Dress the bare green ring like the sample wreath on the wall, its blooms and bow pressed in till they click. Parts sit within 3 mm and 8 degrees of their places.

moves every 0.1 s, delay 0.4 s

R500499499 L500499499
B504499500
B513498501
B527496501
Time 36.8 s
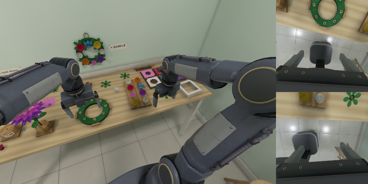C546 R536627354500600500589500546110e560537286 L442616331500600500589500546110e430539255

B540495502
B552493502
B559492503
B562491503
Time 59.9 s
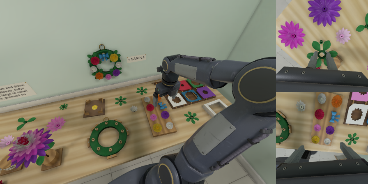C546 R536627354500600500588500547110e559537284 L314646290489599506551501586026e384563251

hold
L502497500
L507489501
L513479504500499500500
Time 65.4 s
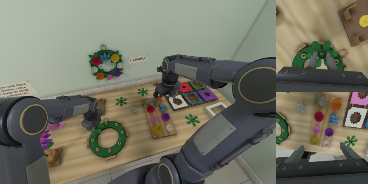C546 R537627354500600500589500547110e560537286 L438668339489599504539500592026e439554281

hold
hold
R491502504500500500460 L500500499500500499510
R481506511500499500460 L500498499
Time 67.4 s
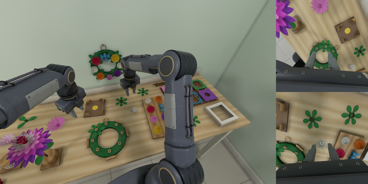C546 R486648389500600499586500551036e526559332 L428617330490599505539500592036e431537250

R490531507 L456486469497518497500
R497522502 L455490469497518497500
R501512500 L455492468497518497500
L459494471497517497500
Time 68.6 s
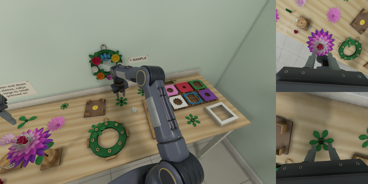C546 R471668399500600500585500553036e514577342 L386598302500600500578500563036e418537230

hold
R501499499
R501498498 L501500499
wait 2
L501499499
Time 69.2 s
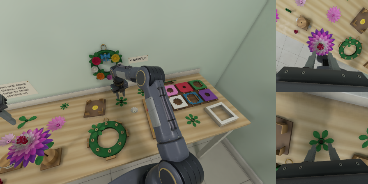C546 R470668399500600500585500553036e514577342 L386598302500600500578500563036e418537230

hold
R500504499
R500511499500499500500
R500517499
R500520499
R500520498
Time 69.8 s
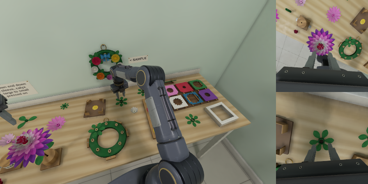C546 R470668399500600500585500553036e514576342 L386598302500600500578500563036e418537230

R500517498
R500510499
hold
hold
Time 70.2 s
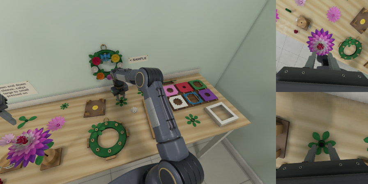C546 R470676399500600500584500554036e512581344 L386598302500600500578500563036e418537230

R501499499500500501487
hold
hold
hold
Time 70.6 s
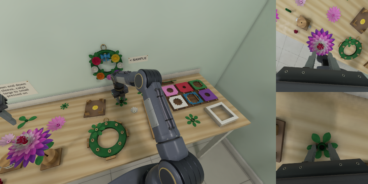C546 R470679399500600500584500554036e512582344 L386598302500600500578500563036e418537230

hold
hold
hold
hold
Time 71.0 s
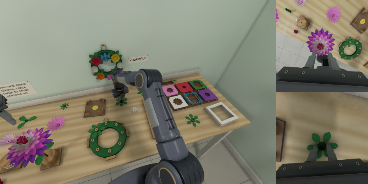C546 R470679399499600500584501554026e512582344 L386598302500600500578500563036e418537230

R500487500
R500474499
R499460495
R498455488
R494461474500502500500
R491474459500504499500
R488487450500505499500
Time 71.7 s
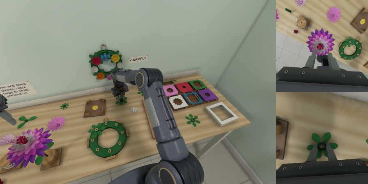C546 R470674399499600500584501554026e513579343 L386598302500600500578500563036e418537230

R487495447500505500500
R487499445499506500500
R487500446499505500500
R487499446500505500500
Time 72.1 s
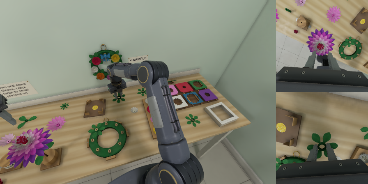C546 R467659387500600501586500551026e515563333 L386598302500600500578500563036e418537230

R487499445500505500500e496485481
R487499447500505500500
R487500447499505500500
R487500447499505500500
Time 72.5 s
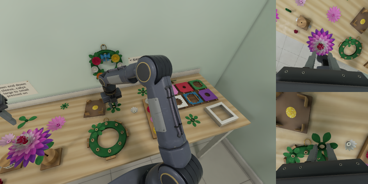C546 R461658364500600500590500544026e513554324 L386598302500600500578500563036e418537230

R487499447500505501500
R487499445500505500500
R488501445500505500500
R488507450499505500500
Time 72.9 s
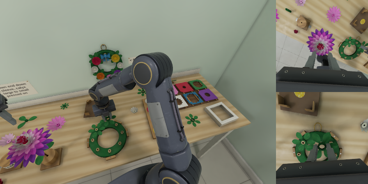C546 R456658345500600500593500538026e511550318 L386598302500600500578500563036e418537230

R490513456499504500500
R493517470
R497518484500501501500
R500512495
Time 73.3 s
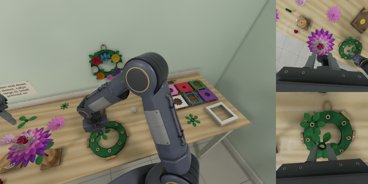C546 R450659320500600501595500530026e504546306 L386598302500600500578500563036e418537231

L502499500
hold
hold
R501505500
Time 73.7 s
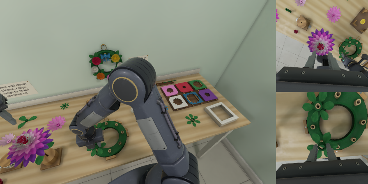C546 R447665309500600500596500527026e498547303 L386598302500600500578500563036e418537231

R500512500500500499500
R501514500
R500512500
R501510499
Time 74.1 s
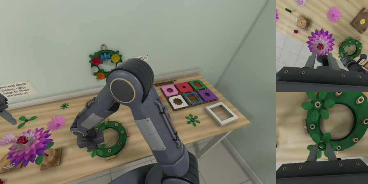C546 R447666309499600500596501527026e498548303 L387598302500600500578500563036e418537231

R501510499
R501506500
R501502500
hold
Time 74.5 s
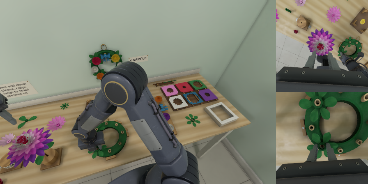C546 R446672309501600500596500527026e494550304 L387598302500600500578500563036e418537231

hold
R501499499500500500510
hold
hold
hold
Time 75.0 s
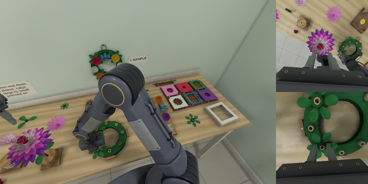C546 R447674309500600500596500527026e492552304 L387598302500600500578500563036e418537231

hold
hold
R501493500
R501481500
R504468504
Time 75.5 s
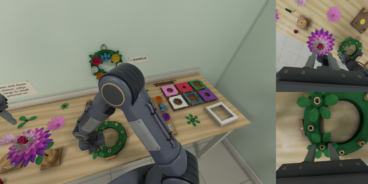C546 R447674309500600500596500527036e492552304 L387598302500600500578500563036e418537231

R508459512
R515463525500498500500
R522477538500497500500
R528490547500496500500
R530497549500496500500
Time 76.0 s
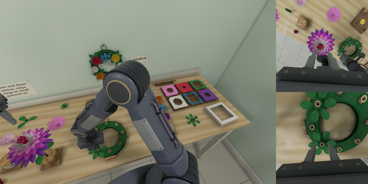C546 R447667310500600500596500527036e497548303 L387598302501600500578500563036e418537231

R529499549501497500500
R529499549501497500500
R529499550500496500500
R529500549500496500500
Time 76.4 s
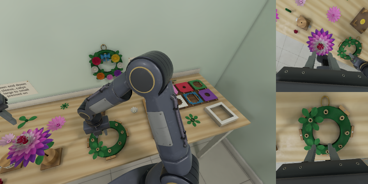C546 R455657324500600500595500531036e510544308 L386598302500600500578500563036e418537231

R528500548500497500500
R529500549501497500500
R529499549501496500500
R528499548500496500500
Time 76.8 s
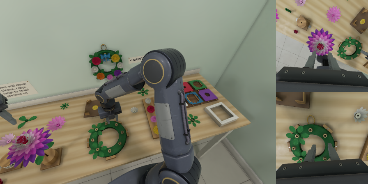C546 R467656345500600500593500536036e519546315 L386598302500600500578500563036e418537230

R528499549500497500500
R529500549501497500500
R529500549501496500500
R528499548500496500500
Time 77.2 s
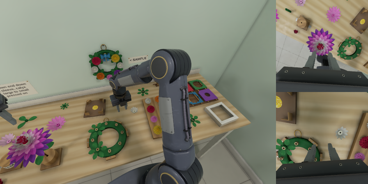C546 R478656365500600500591500541036e525550323 L386598302500600500578500563036e418537230

R528499548500497500500
R528500548501497500500
R528500549501496500500
R528501548501496499500
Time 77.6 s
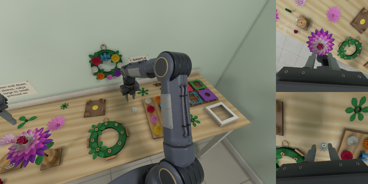C546 R490656386500600500589500545036e529557331 L386598302500600500578500563036e418537230

R527507546501497499500
R524518541501497500500
R517525530
R509524516
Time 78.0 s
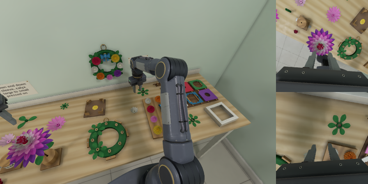C546 R502656406500600500587501550036e531568340 L386598302500600500578500563036e418537230

R503517506
R500507501
hold
hold
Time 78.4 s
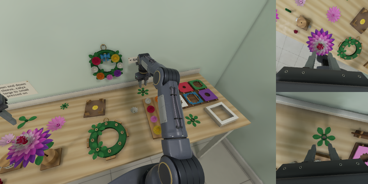C546 R511663423500600500585500553036e531585349 L386598302500600500578500563036e418537230

hold
hold
hold
hold
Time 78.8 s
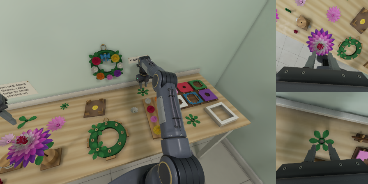C546 R512668425500600500585500553036e531589351 L387598302500600500578500563036e418537230

R500499498
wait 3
R499506499500499500500
R499514499
R500520499499500500500
R501520499
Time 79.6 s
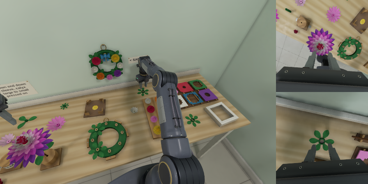C546 R512668425500600500585500553036e531589350 L387598302500600500578500563036e418537230

R500518498
R500513499
R500507499
hold
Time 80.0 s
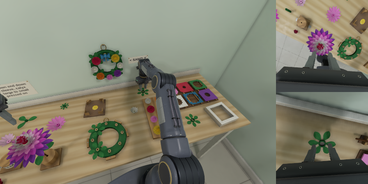C546 R512675425500600499584500554036e530594352 L387598302500600500578500563036e418537230

hold
R500498499500500500487
hold
hold
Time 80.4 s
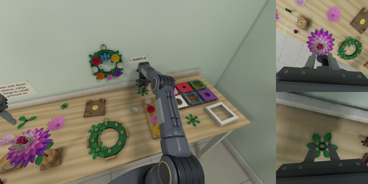C546 R512679424500600499584500554036e530596352 L387598302500600500578500563036e418537230

hold
hold
hold
hold
hold
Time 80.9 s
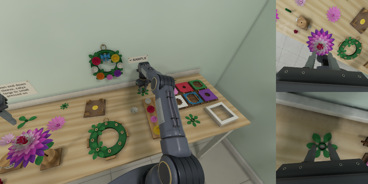C546 R512679425500600499584500554036e530596352 L387598302500600500578500563036e418537230

R501488499
R500475498
R498461495
R495456490
R488460478500501500500
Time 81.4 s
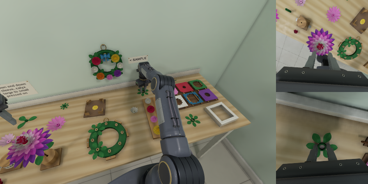C546 R512679424500600499584500554026e530596352 L387598302500600500578500563036e418537230

R481472465500502500500
R476485456500503500500e503458478
R474494452500503500500
R473499452500503500500
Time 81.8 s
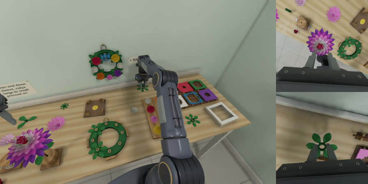C546 R509662420500600500585500553026e531582348 L387598302500600500578500563036e418537230

R474499453
R474499453499502500500
R474499452499503500500
R474499453500503500500
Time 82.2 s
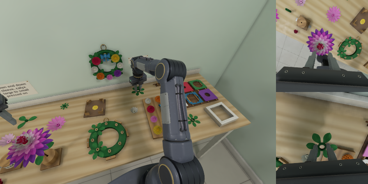C546 R499658402500600500587500550026e531566338 L387598302500600500578500563036e418537230

R473499451500503500500
R474499453500503500500
R473500452499503500500
R473500452499503500500
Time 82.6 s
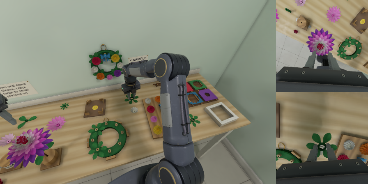C546 R489658385500600500588500547026e529559332 L386598302500600500578500563036e418537230

R474501454
R476506455500502500500
R479512461500502500500
R486517473
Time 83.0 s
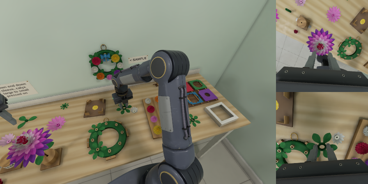C546 R476658363500600500591500542026e523551323 L387598302500600500578500563036e418537230

R493517487500501501500
R499512495
hold
hold
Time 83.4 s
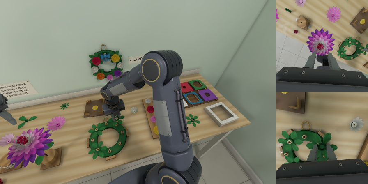C546 R467663348501600500592499540026e516549319 L387598302500600500578500563036e418537231

hold
hold
hold
hold
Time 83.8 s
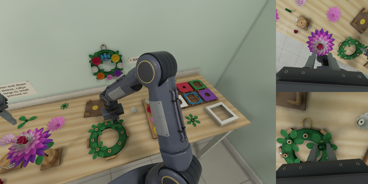C546 R467666347500600500592500540026e514550320 L387598302500600500578500563036e418537230

R501500501
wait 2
R501499499
hold
R501502499
R501509499
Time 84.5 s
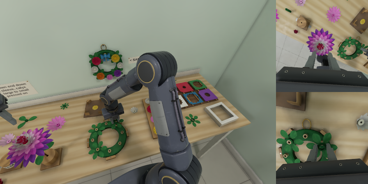C546 R467666347500600500592500540026e514551320 L387598302500600500578500563036e418537230

R501513499
R501513499
R501511499
R501511499
R501508499
R501504499
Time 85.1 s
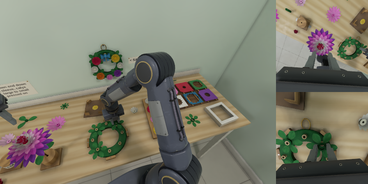C546 R467670347500600500592500540026e512553321 L387598302500600500578500563036e418537230

hold
hold
R500499499500500500510
hold
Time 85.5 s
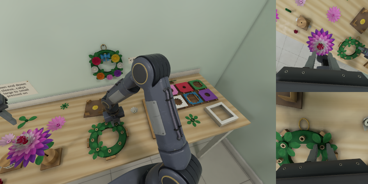C546 R467674347500600500592500540026e511554323 L387598302500600500578500563036e418537230

hold
hold
hold
hold
R501498500
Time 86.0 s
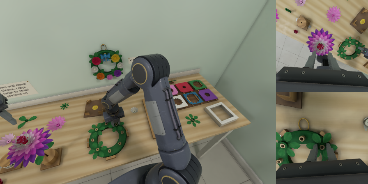C546 R467674347500600500592500540026e510554323 L387598302500600500578500563036e418537230

R501488500
R502476500
R509464500
R520460501
R536468502
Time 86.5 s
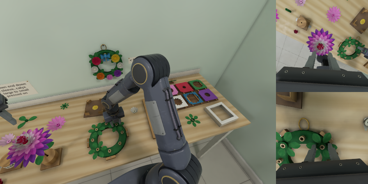C546 R467672347500600500592500540036e511553322 L387598302500600500578500563036e418537230

R547483504
R553494505
R554498505500501499500
R554499504
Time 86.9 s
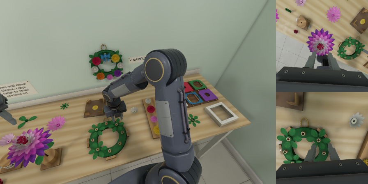C546 R473659347499600500592500540036e519547317 L387598302500600500578500563036e418537230

R554499504
R555500504
R555500504
R554500504
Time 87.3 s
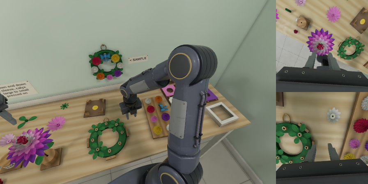C546 R497656350500600500592500539036e537542312 L386598302500600500578500563036e418537230

R554499505
R556499505
R554499505
R554500504
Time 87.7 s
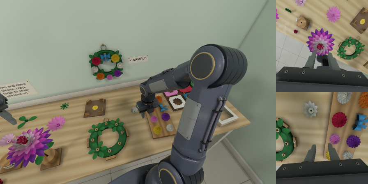C546 R517656351500600500592500539036e546541308 L386598302500600500578500563036e418537230

R555499504
R554499504
R555499505
R554500504
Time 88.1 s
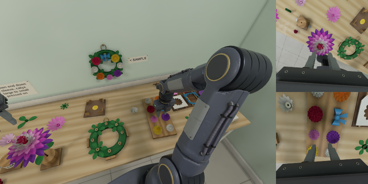C546 R542656354500600500592500539036e555540302 L386598302500600500578500563036e418537231

R555500504500501500500
R555501504
R553504504
R547513504
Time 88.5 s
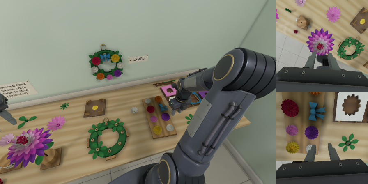C546 R565656356500600500592500539036e559541302 L386598302500600500578500563036e418537231

R539522503
R524525501
R510521500
R502512499
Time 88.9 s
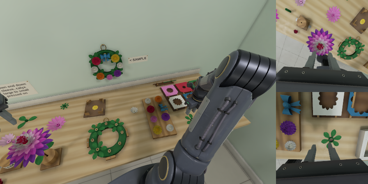C546 R586659358500600500593500538036e563545307 L386598302500600500578500563036e418537231

hold
hold
hold
hold
